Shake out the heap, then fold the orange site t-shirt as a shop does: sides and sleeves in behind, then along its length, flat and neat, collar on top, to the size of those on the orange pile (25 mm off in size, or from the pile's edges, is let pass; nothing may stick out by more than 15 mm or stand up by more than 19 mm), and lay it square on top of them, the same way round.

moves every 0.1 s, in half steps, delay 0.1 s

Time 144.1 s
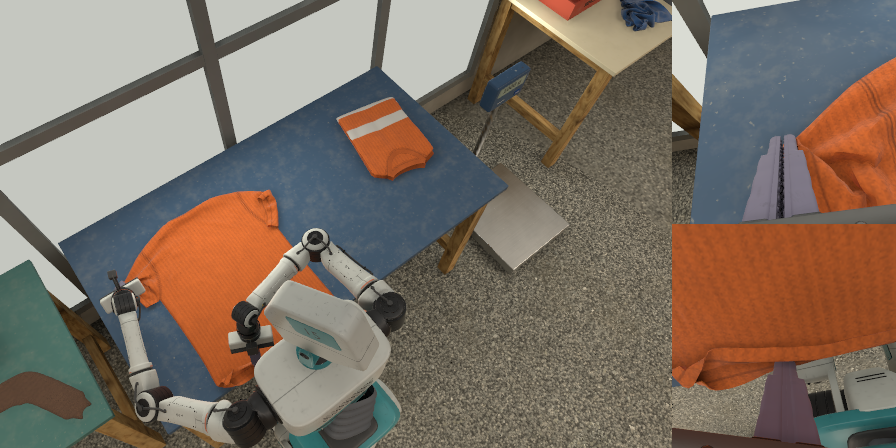C561 R451921356506594466598500519000e497859436 L330918425460575553580500560002e387882322

R480498491494508499500
R478498490494510499500
R478500490494510499500
R478500490494508499500
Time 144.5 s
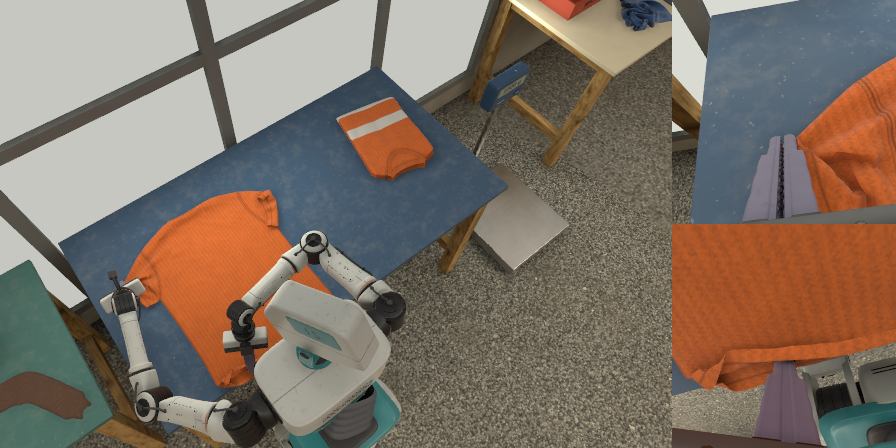C561 R446921354505592461599500513000e495860434 L330918425460575553580500560002e387882322

R478498490493508501500
R478498490495510502500
R478500490496510500500
R478500490494510499500
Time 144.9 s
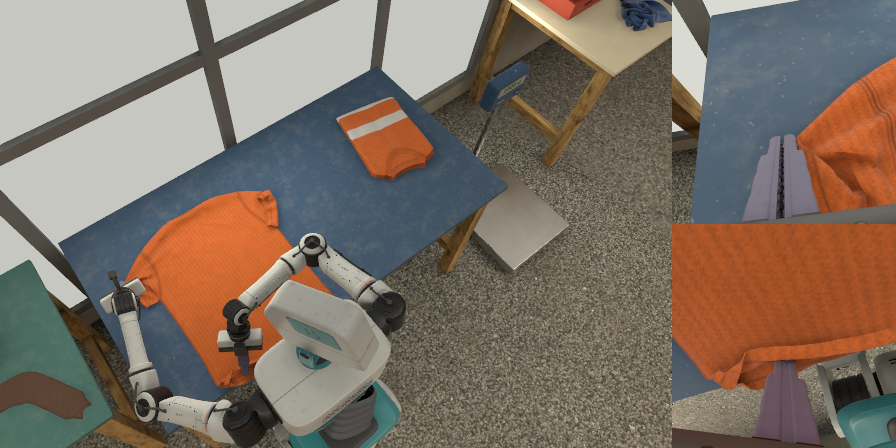C561 R441920352502590457600500506000e494862433 L330918425460575553580500560002e387882322

R478498490493510501500
R480498491495508502500
R481500489496508500500
R480500487496508500500
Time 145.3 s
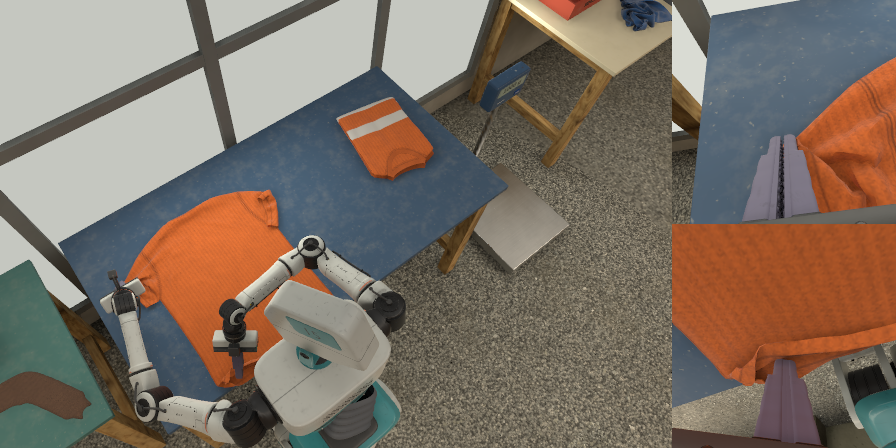C561 R437920350499588453600500499000e493863431 L330918425460575553580500560002e387882322

R480500487496506500500
R483500486496504500500
R484500484496504500500
R484500484497506501500
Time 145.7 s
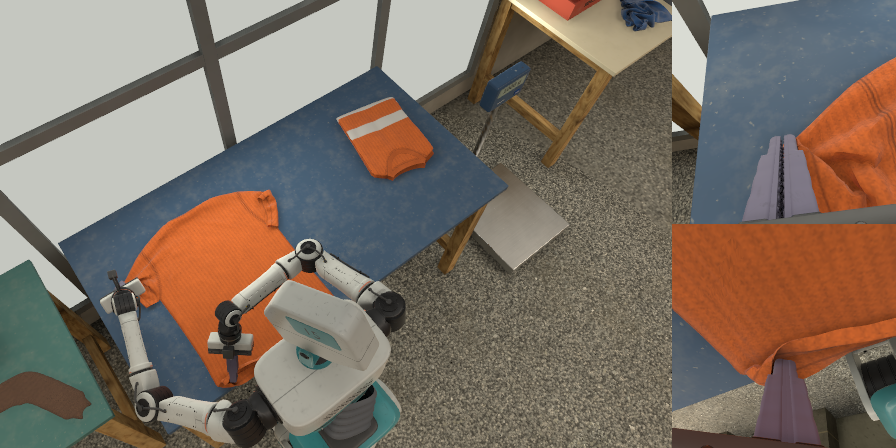C561 R433920347498586450600500495000e492865429 L330918425460575553580500560002e387882322

R483500481496506503500
R483500481497506501500
R482500479497504501500
R481500476497504501500
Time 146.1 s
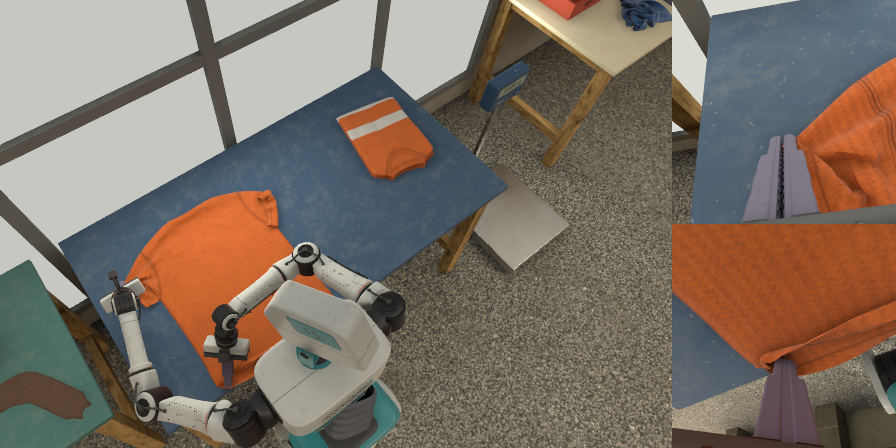C561 R429920342495585448600500491000e489865426 L330918425460575553580500560002e387882322

R484500475497504501500
R484500475497506501500
R487500479
R491500483498504499500
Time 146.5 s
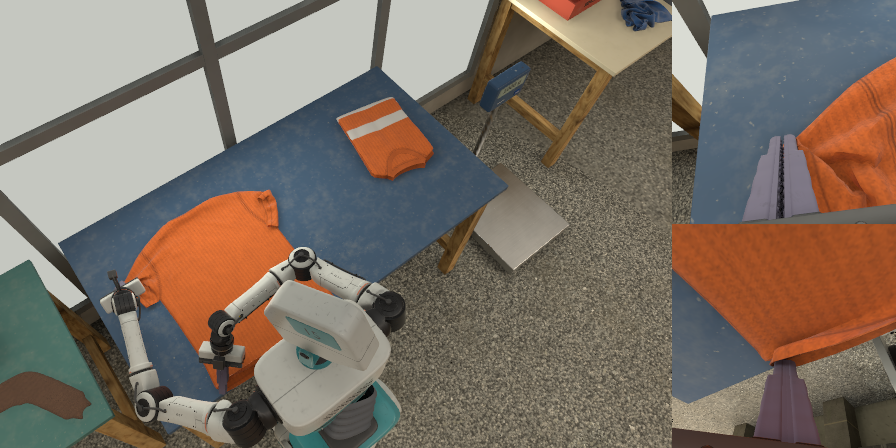C561 R426920337493584447599500488000e487866422 L330918425460575553580500560002e387882322

R492500489497504501500
R494498494
R498496499
R499492502
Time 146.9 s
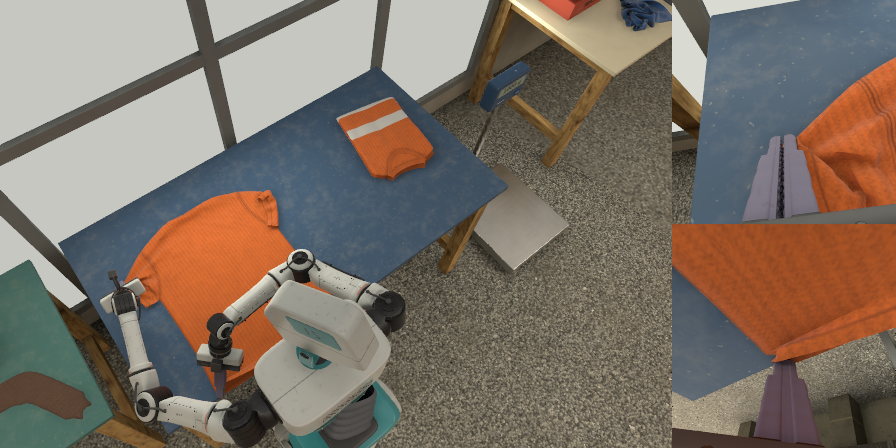C561 R424920336492584446599500486000e486866422 L330918425460575553580500560002e387882322

R499488506
R498484508
R498482508
R497482510
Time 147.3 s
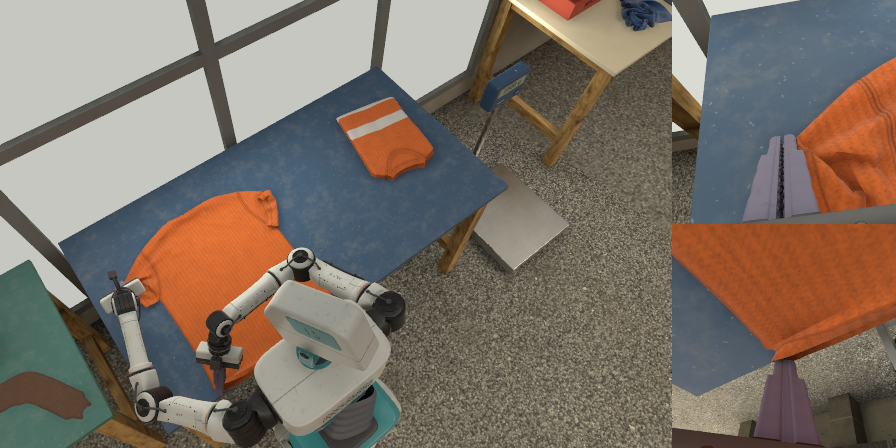C561 R424916337492584446599500486000e486864422 L330918425460575553580500560002e387882322

R496480511500498500500
R496480511
R498480512
R497480514
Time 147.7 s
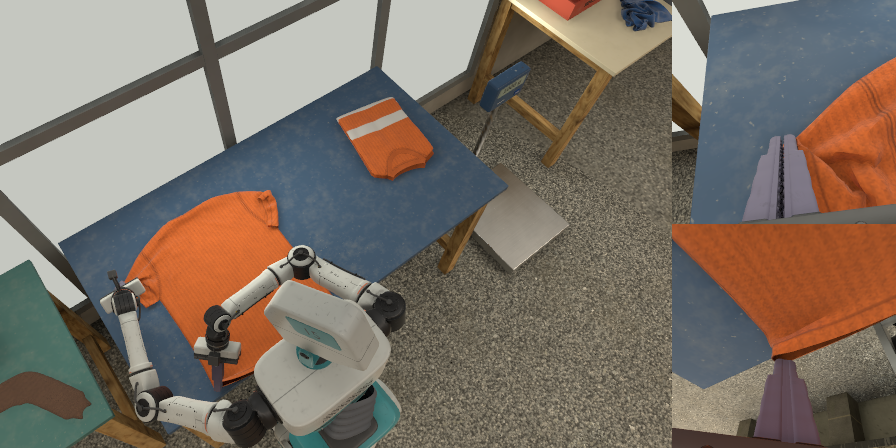C561 R423912340492584446599500487000e487862423 L330918425460575553580500560002e387882322

R497480514
R497480514
R498482512
hold
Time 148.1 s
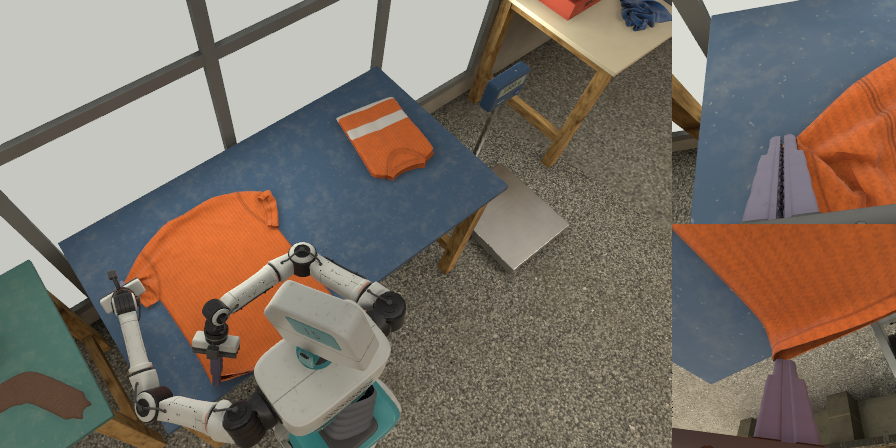C561 R423908343492584446599500487000e487860425 L330918425460575553580500560002e387882322

R499498502
hold
hold
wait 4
R503504495
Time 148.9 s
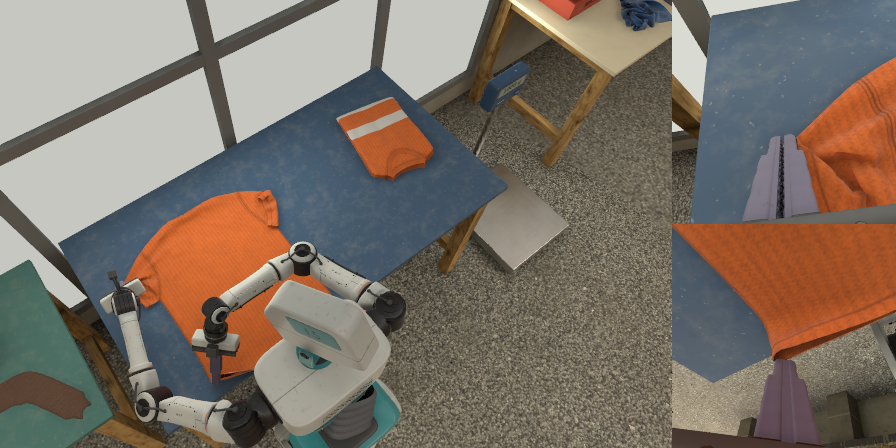C561 R423907343493584446599500487000e487860425 L330918425460575553580500560002e387882322

R506510490
R505514487
R506516485
R507516483
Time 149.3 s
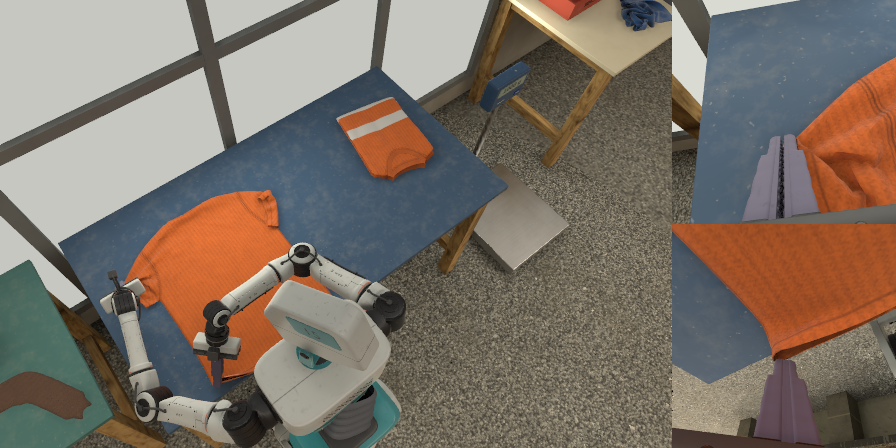C561 R424910340493584446599500487000e487861424 L330918425460575553580500560002e387882322

R509518484501502498500
R509520484
R507518483500500500500
R506518485
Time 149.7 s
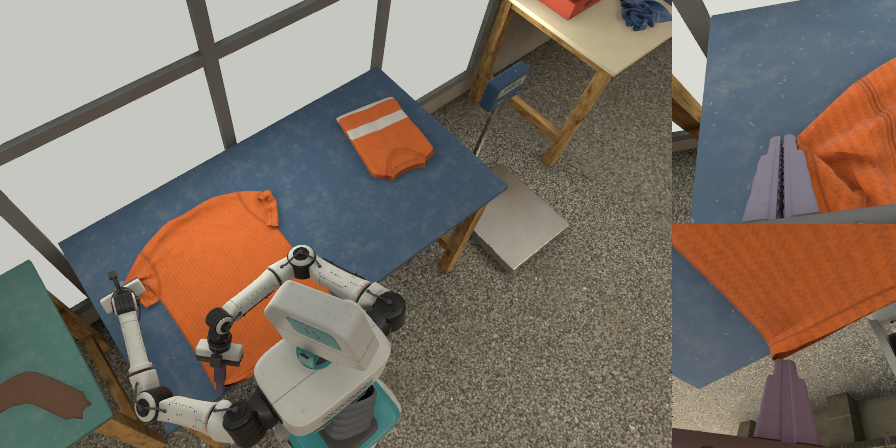C561 R426914337493584446599500486000e486863423 L330918425460575553580500560002e387882322

R507518488
R508514491
R505510491500500500520
R502506497
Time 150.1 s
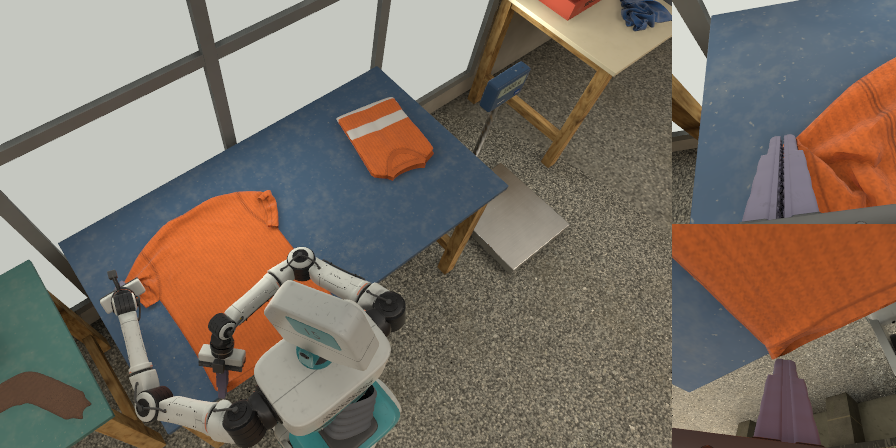C561 R427917334493584446599500486000e486864422 L330918425460575553580500560002e387882322

hold
hold
hold
hold
R500500500500500500510
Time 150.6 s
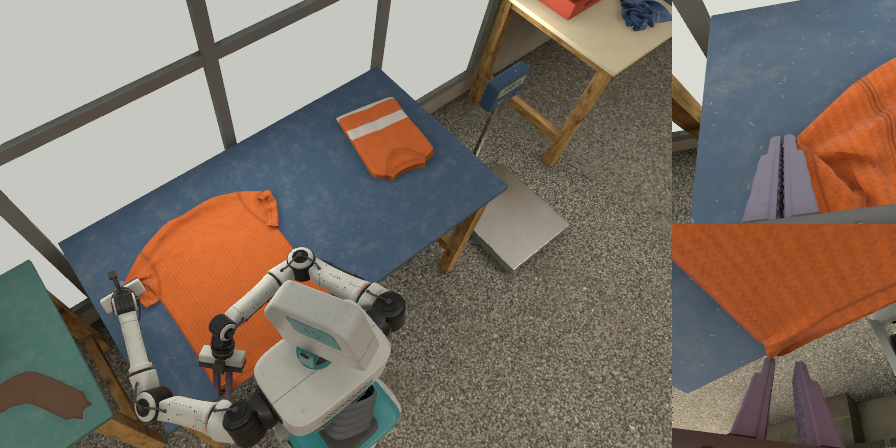C561 R427918334493584446599500486020e486864422 L330918425460575553580500560002e387882322

hold
R500500500500500500505
hold
hold
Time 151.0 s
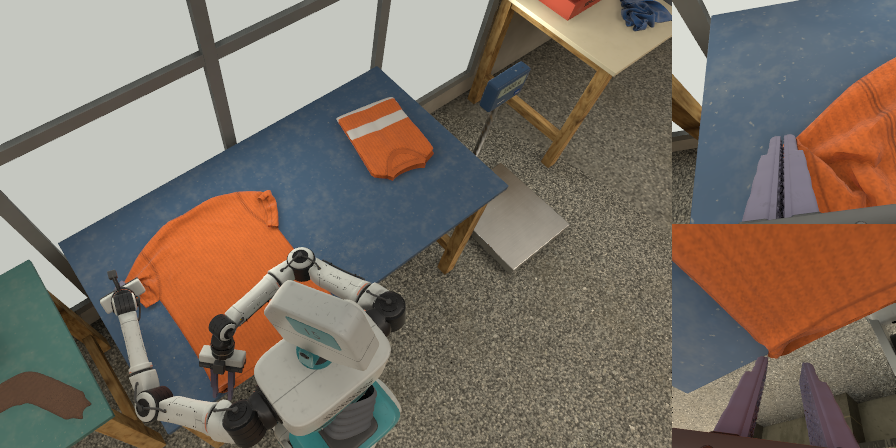C561 R427918334493584446599500486035e486864422 L330918425460575553580500560002e387882322

hold
R500496500
R500492500500500500503
R500488500
R500486500
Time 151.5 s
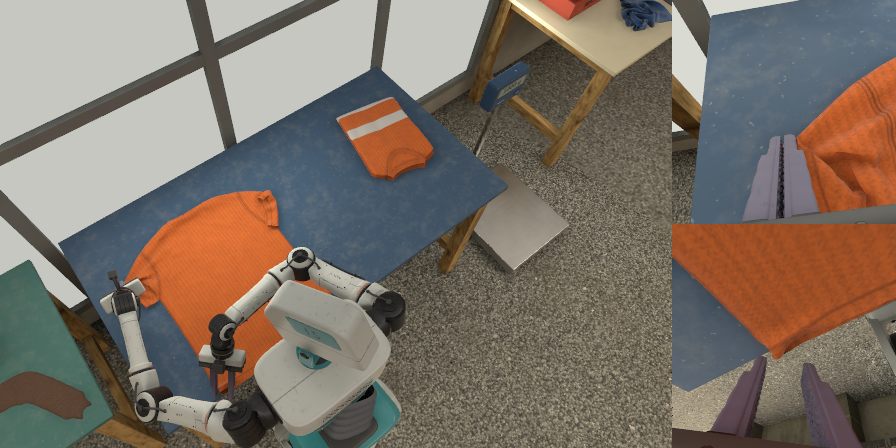C561 R427916334493584446599500486038e486863422 L330918425460575553580500560002e387882322

R501486503
R501486503500500500504
R501488503
R501490503
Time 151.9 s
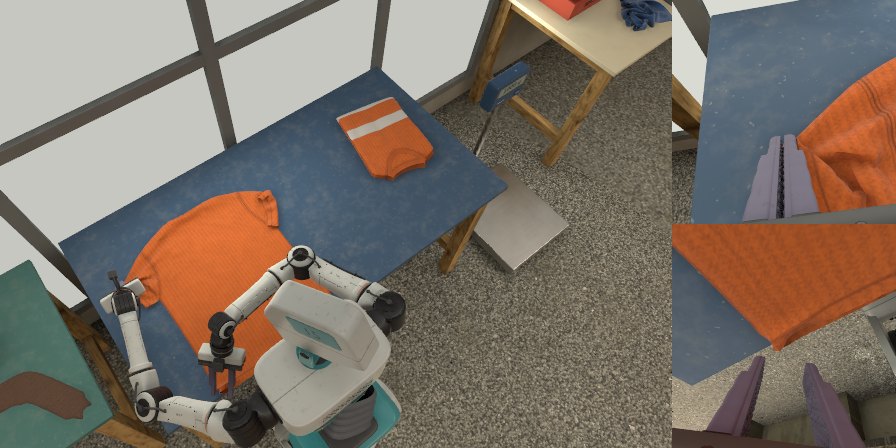C561 R427913335493584446599500486042e486862423 L330918425460575553580500560002e387882322

R500492509502498501500
R496494516502494501500
R492496523503492499500
R490498526503494499500
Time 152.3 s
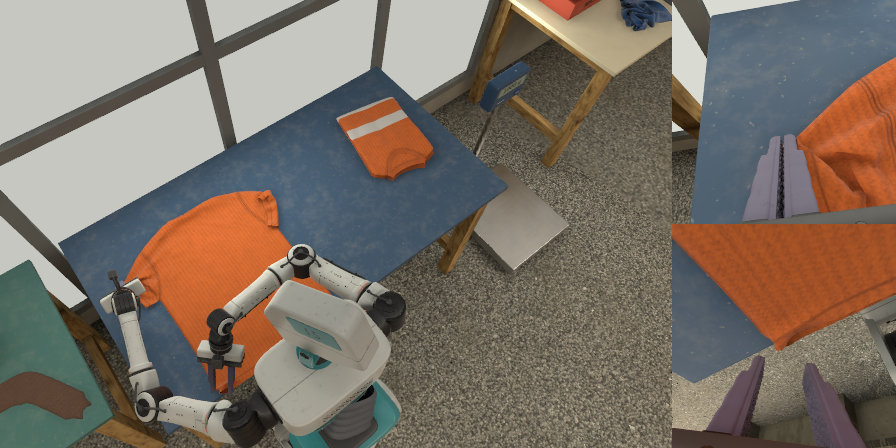C561 R426912338494585447599500490042e486861423 L330918425460575553580500560002e387882322

R491498529502494501500
R489498533502494501500
R488498530503496499500
R491500525503496499500
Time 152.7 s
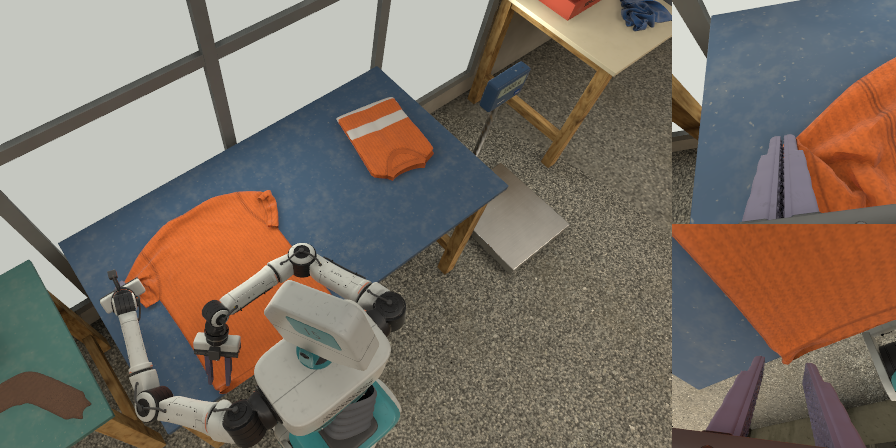C561 R424911345497586448600500494042e487860424 L330918425460575553580500560002e387882322

R495500513
R498500503500500500500
R500500500
hold
R500502500
R494508494497502501500
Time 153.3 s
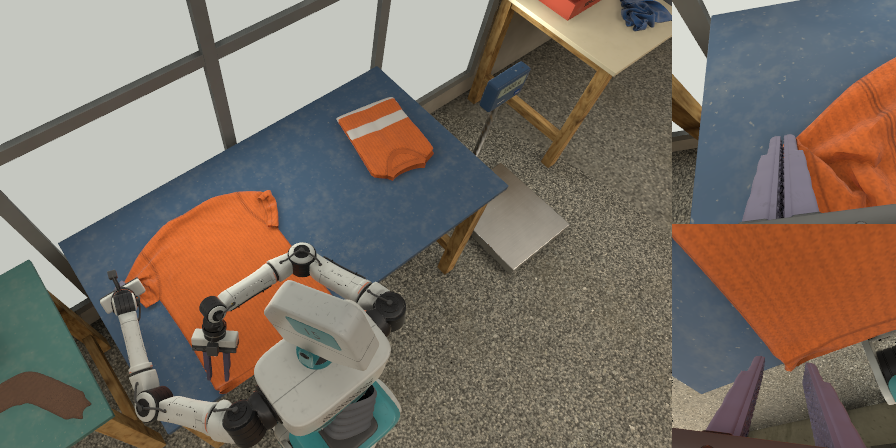C561 R423911346497586449600500495042e487860424 L330918425460575553580500560002e387882322

R491516488496502500500
R486522483494502499500
R485524482493504501500
R486522483493504501500
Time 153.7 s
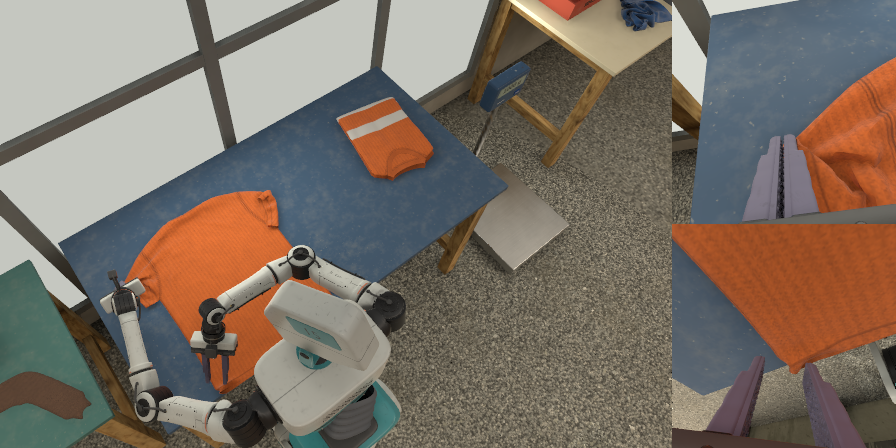C561 R421915344497584446600499493042e486864422 L330918425460575553580500560002e387882322

R489518487495502502500
R493510492497502501500
hold
R500500500
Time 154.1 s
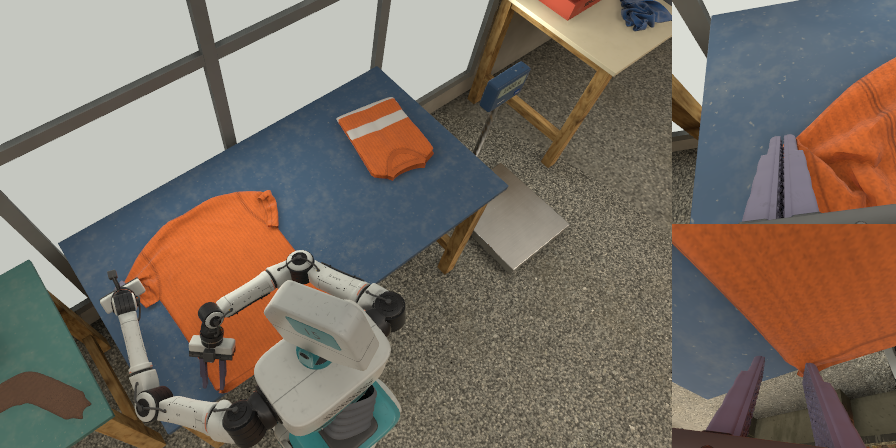C561 R419918341495582443600500491042e486866420 L330918425460575553580500560002e387882322

hold
hold
R500502500
R500506500
R500508500
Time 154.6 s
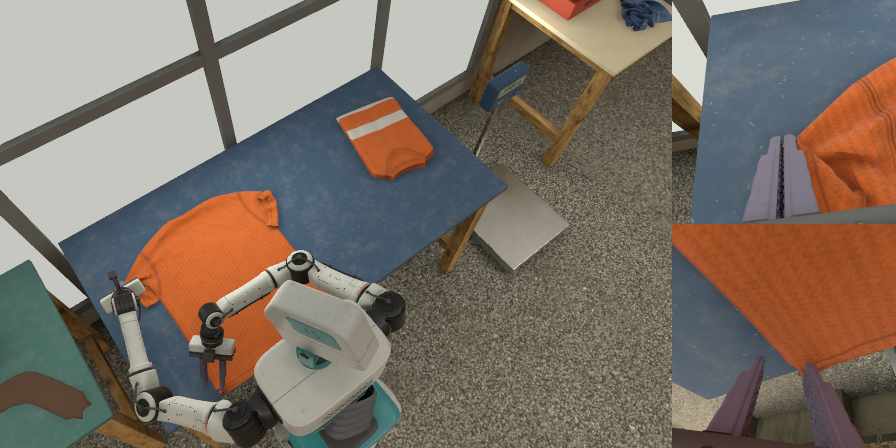C561 R419919341495582443600500491042e486866420 L330918425460575553580500560002e387882322

R500508500
R500508500
R500508500
R500508500
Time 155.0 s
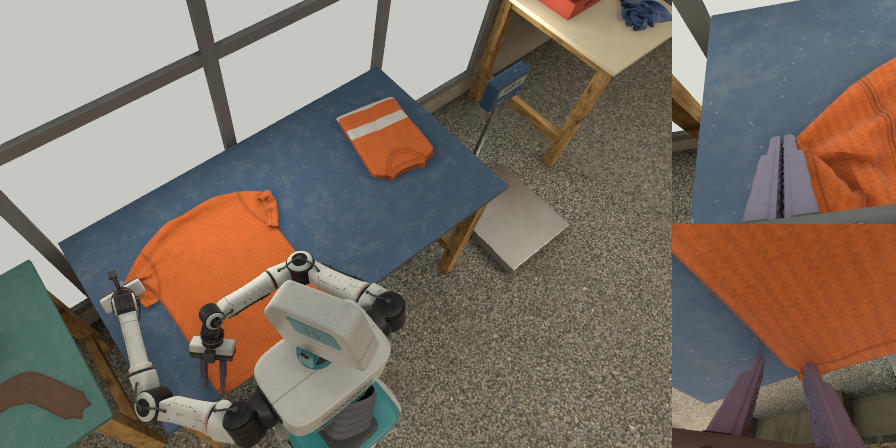C561 R419920341495582443600500491042e486867420 L330918425460575553580500560002e387882322

R500508500
R500510500
R500500500
hold
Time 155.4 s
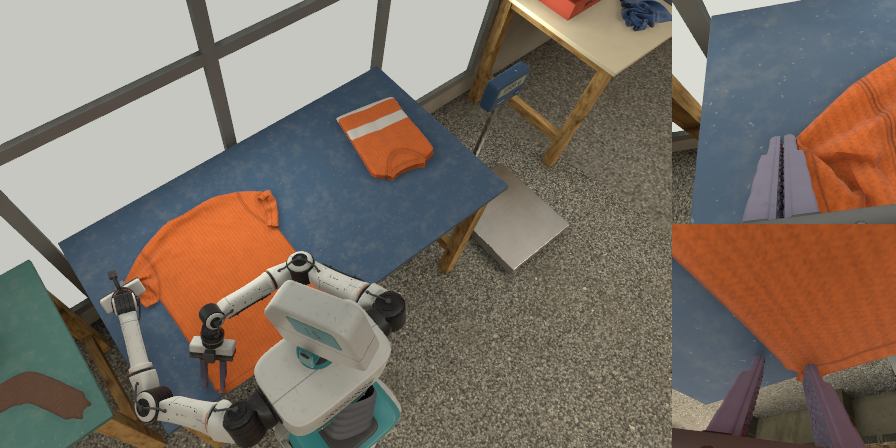C561 R419920341495582443600500491042e486867420 L330918425460575553580500560002e387882322

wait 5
R500502500
hold
R500504500
R500504500500500500493
hold
hold
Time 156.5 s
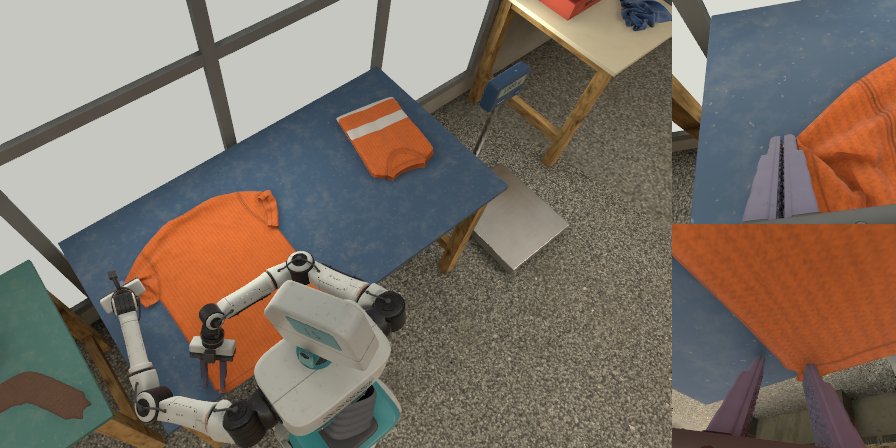C561 R419921341495582443600500491042e486867420 L330918425460575553580500560002e387882322

hold
R500504500502500501493
hold
R499502502500500500492
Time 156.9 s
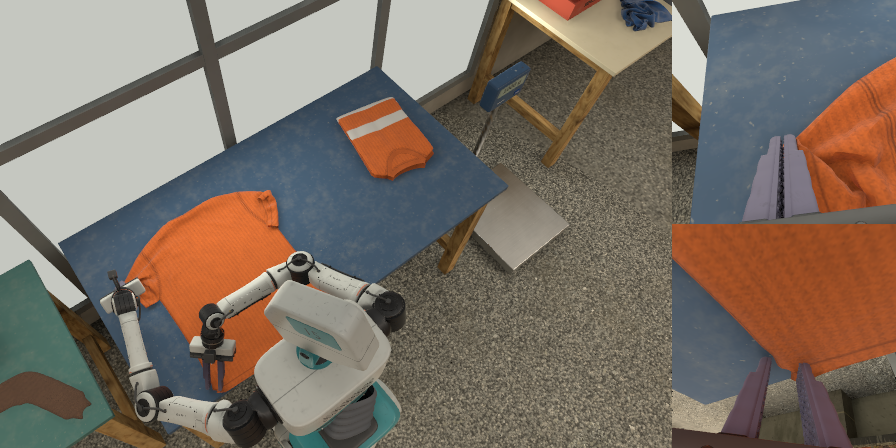C561 R419921341495582443600500491028e486867420 L330918425460575553580500560002e387882322

hold
hold
R498504499
R498504499502500501493
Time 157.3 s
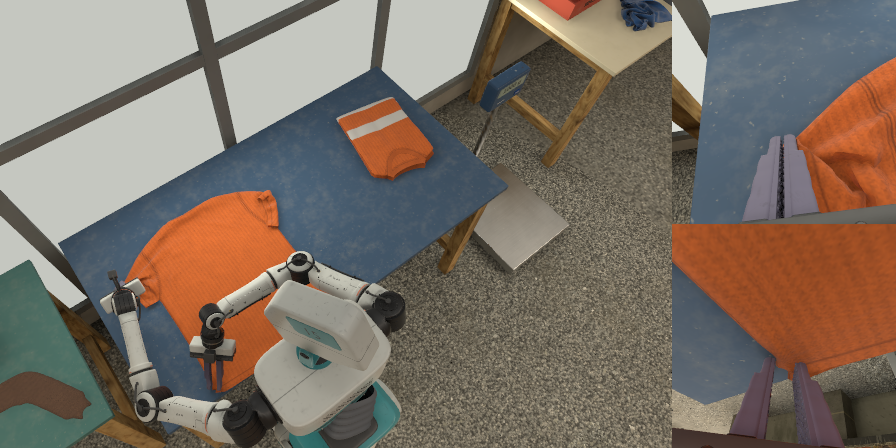C561 R419921341495582443600499491020e486867420 L330918425460575553580500560002e387882322

hold
hold
hold
R499502502500500500495
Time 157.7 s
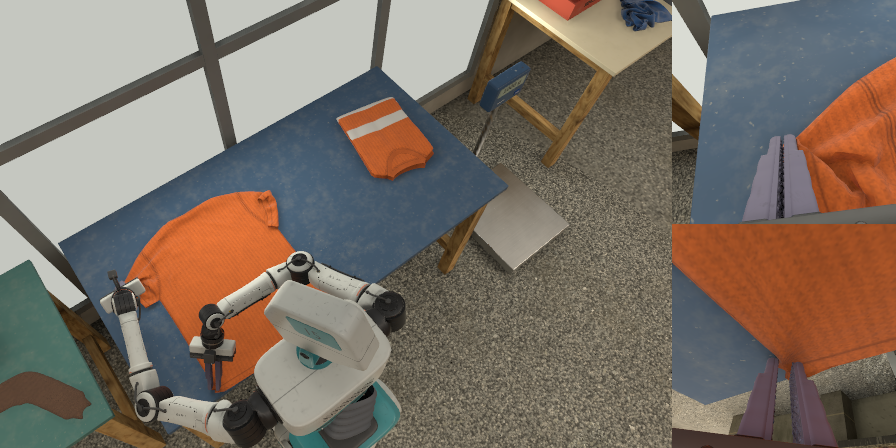C561 R419921341495582443600500491014e486867420 L330918425460575553580500560002e387882322

hold
R500504500500500500497
hold
R500504500500500500506
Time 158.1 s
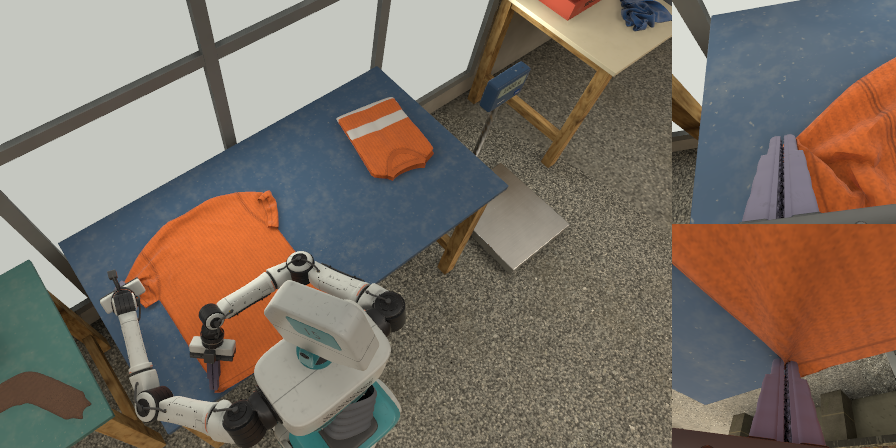C561 R419921341495582443600500491002e486867420 L330918425460575553580500560002e387882322

hold
hold
hold
R500504500500500500495
hold
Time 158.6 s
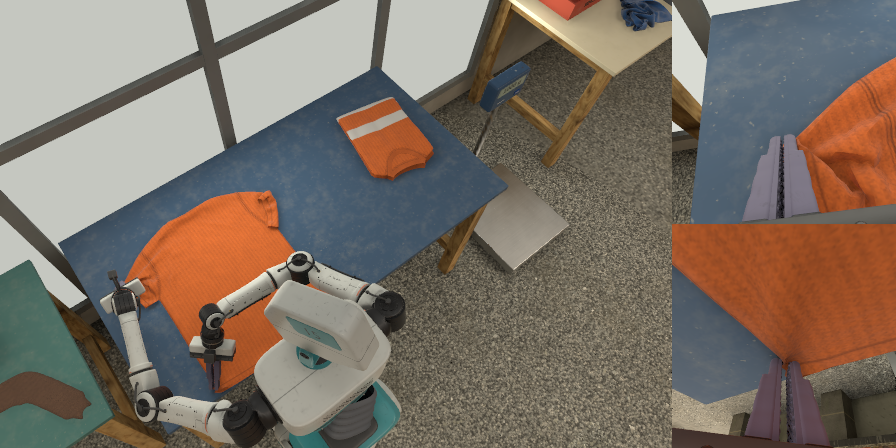C561 R419921341495582443600500491006e486867420 L330918425460575553580500560002e387882322

R500502500
hold
R500504500
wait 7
R504500500502500501500 L500494504
R509494500503498502500 L500488509
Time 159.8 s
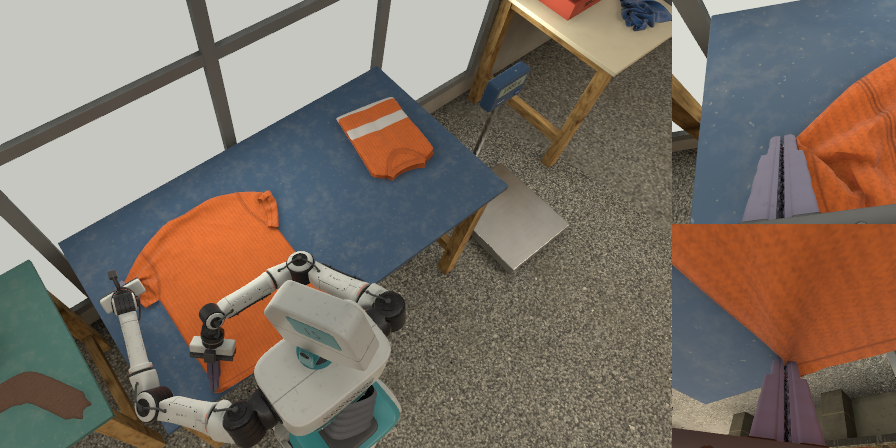C561 R419920341495582443600500491002e486867421 L330917426460575553580500560002e387882322

R512490500503496502500 L499484513499500502500
R512488500502496501500 L499482513
R512488500501494503500 L501478514501500503500
R512488500501494503500 L504478514
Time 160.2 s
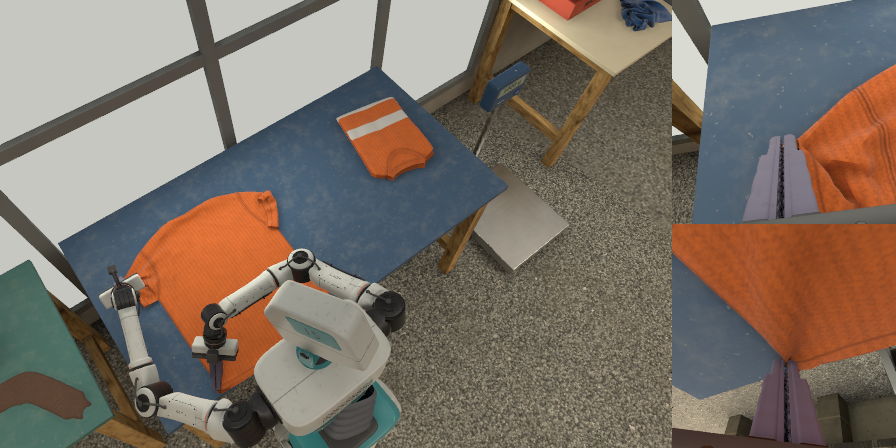C561 R422918341495583444600502495002e487865422 L330913429459574553580501560002e387880325

R512486502503496504500 L505476516
R514486503503496502500 L505476516499500502500
R514486503503494502500 L508474514
R511484504503492504500 L511472513501500503500
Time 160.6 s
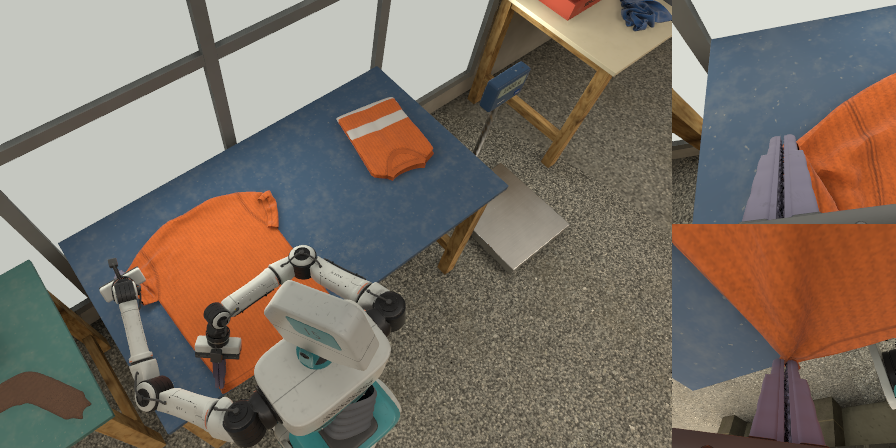C561 R425915342496584446600504498002e487863424 L332908432458574553580502560002e387878329

R511482504503492504500 L515468515500500504500
R510484506503492504500 L516466516
R509484508503492504500 L519464515499500502500
R509482508503492504500 L522466517499500502500
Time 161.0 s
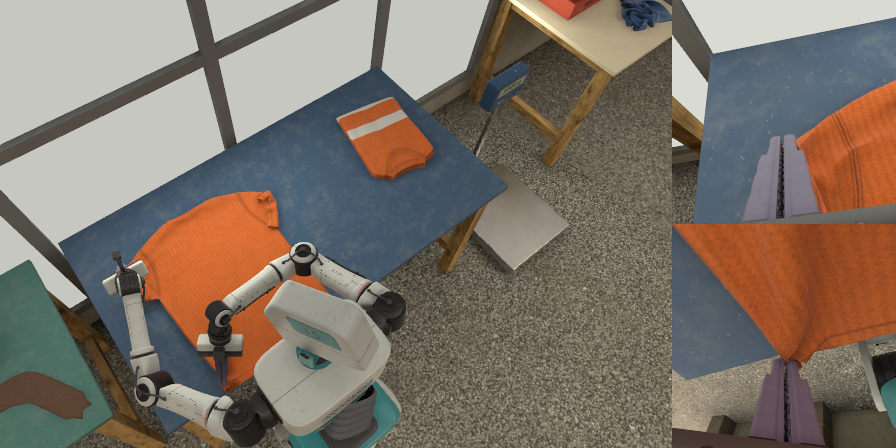C561 R427912343496585447600507504002e488861426 L335900435457573553580504560002e387875332

R512484507504490505500 L526466519500500504500
R514486508504490505500 L528470520
R515486511504492505500 L531470522499500502500
R516486512503492504500 L534472526498500503500
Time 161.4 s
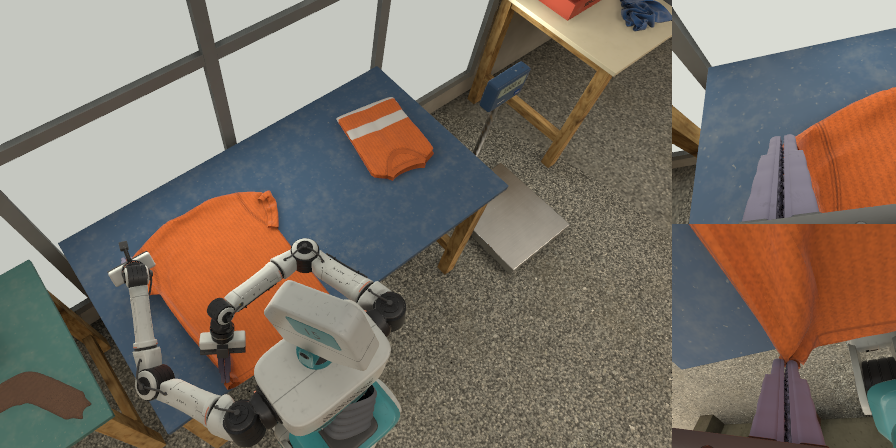C561 R430908345496587450599511511002e489858428 L341893440455572552580506560002e388872336

R516486512503490504500 L535472527
R518488513504490505500 L537476528499502502500
R519490515505492503500 L539480529498502503500
R519492515504490505500 L540482531500500504500
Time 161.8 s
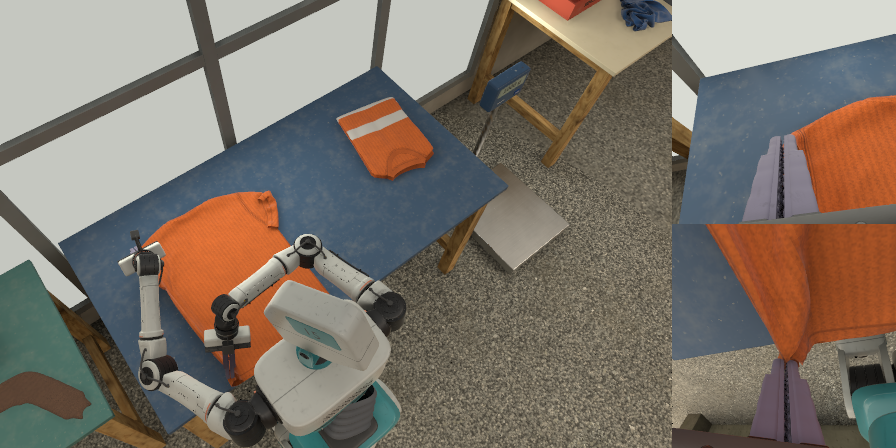C561 R434905348497588452597513518002e491856430 L350888446454572552580509559002e390870342

R520494513504490505500 L540486531
R520496513504492505500 L540490531499500502500
R520496513503492504500 L542492531498500503500e511480525
R519496515503490504500 L544494532e512482523
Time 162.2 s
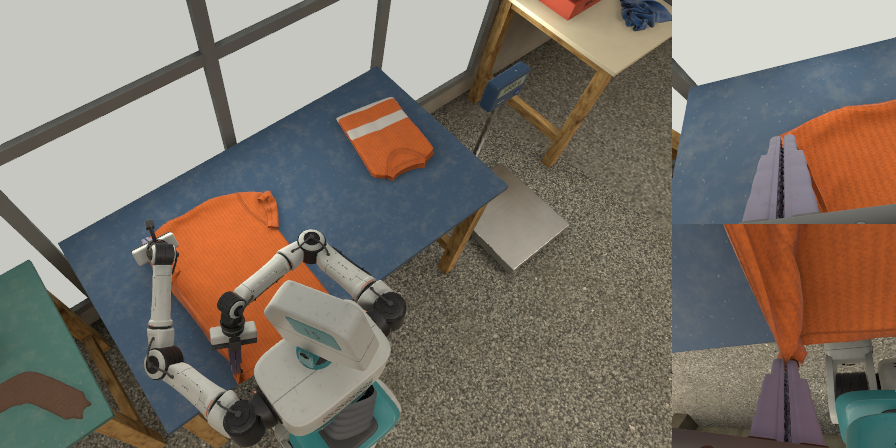C561 R438904351497589455595516525002e494855434 L359886453452571551579511560002e393867349

R520496513503490502500 L541494532501502503500e511480522
R520498513505492503500 L540498531e511478522
R518500513504492505500 L537498528499500502500e515484522
R518502513503492504500 L537500528499500502500e518484526
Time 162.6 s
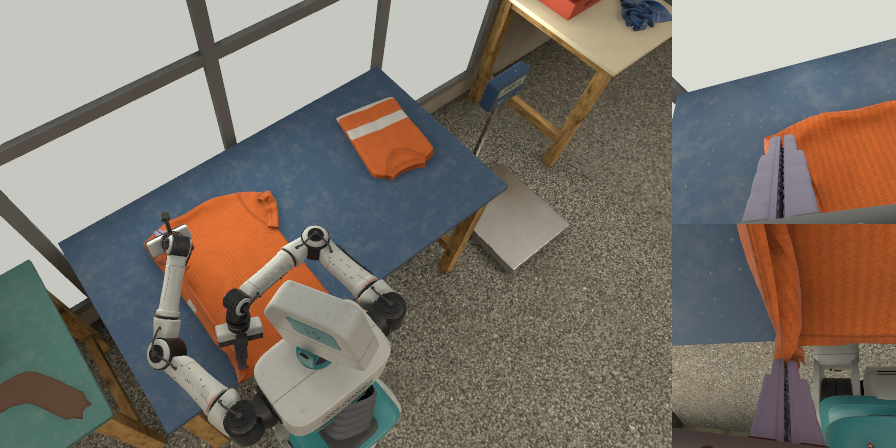C561 R443904354497590457593518532002e497854436 L368885459451570551579512559002e396863354

R517502514503494504500 L534504526498500503500e515480522
R516502512503494504500 L532504525e516486520
R515504511503492502500 L533508523501500503500e515492518
R513504510503494502500 L529508521501500503500e515494515
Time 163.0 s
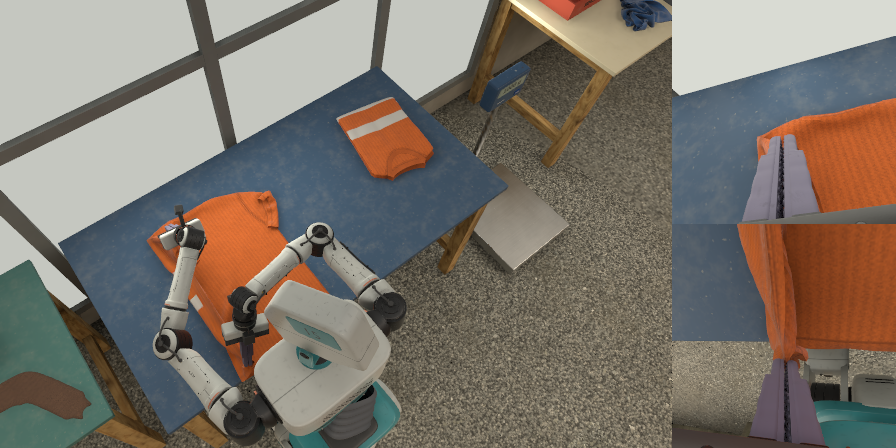C561 R446904357497591459591520537002e499854439 L375886465449569551579515560002e400859359

R513506510503494504500 L528508520e514486517
R513506510501494503500 L524510518499500502500
R509504508502496501500 L522510517
R509504505502496501500 L517508514
